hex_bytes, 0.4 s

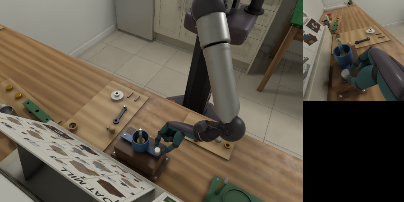R 47 623 359, -60 71 -36, -51 0 86, 9, tips 13 28 125, 16 62 125, 7 44 74, -10 40 66, -21 39 60. Base. Camera 730, 2 74 67, 100 -3 0

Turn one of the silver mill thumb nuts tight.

8B67348BD800800800F0E8197FF80580182380C8008008008008008008008008007FF8027FF
